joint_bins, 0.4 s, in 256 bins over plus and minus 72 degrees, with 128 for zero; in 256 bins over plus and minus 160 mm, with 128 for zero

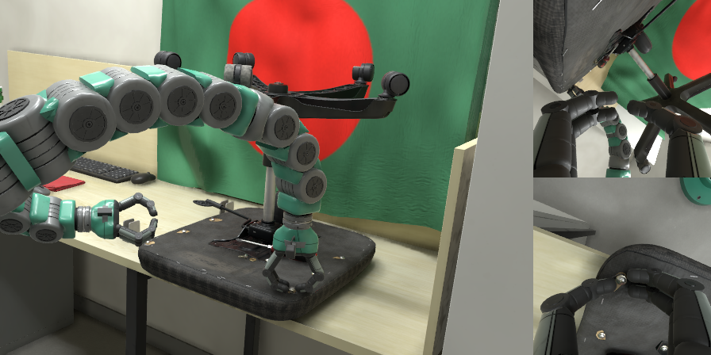R joints 24 20 5 12 -6 24 -136, 657 -584 65, 0 -1 -100, -25 97 -1, 13, tips 0 -16 129, 12 14 130, -12 14 131. L joints -9 17 -30 29 6 -30 -101, 680 -235 152, 58 -82 1, 58 42 70, 11, tips 0 15 130, 12 -13 131, -12 -14 131. Camera -406 -931 591, 90 36 -25, 39 -92 7

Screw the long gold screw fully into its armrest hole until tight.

129 128 127 128 128 128 97 26 128 128 128 128 128 128 128 128 128 128 128 128 128 128 128 128 22 128 128 128 128 128 128 128 128 128
